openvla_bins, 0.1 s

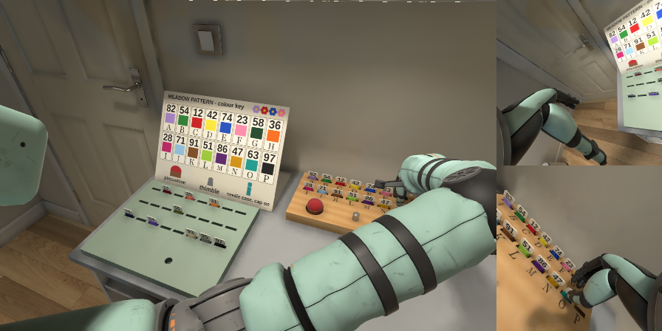R 389 85 792, 8 75 65, 36 -63 68, 13, tips 12 26 104, 20 52 105, 5 52 105. L -437 -5 545, 5 81 59, 36 54 -76, 81, tips 13 10 103, 18 -89 104, 3 -90 105. Base. Camera 639, -5 -80 -59

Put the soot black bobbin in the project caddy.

111 129 126 126 128 128 42 128 128 128 128 128 128 128 128 128 128 128 128 128 128 128 255 128 128 128 128 128 128 128 128 128 128 128 128
